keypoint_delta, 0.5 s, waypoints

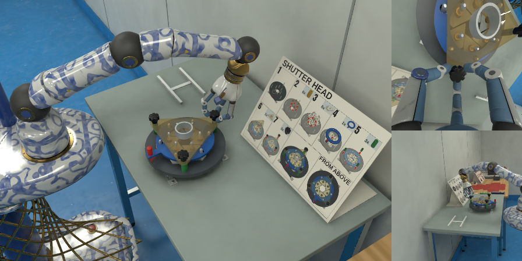R 24 876 995, -36 93 -1, -53 -20 82, 29, tips 0 -21 146, 20 12 146, -19 12 146. Base. Camera 994, -3 69 73, 100 4 0

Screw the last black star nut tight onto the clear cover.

R472501458507496597598501570t500508497i489495496m508493496 B500500500
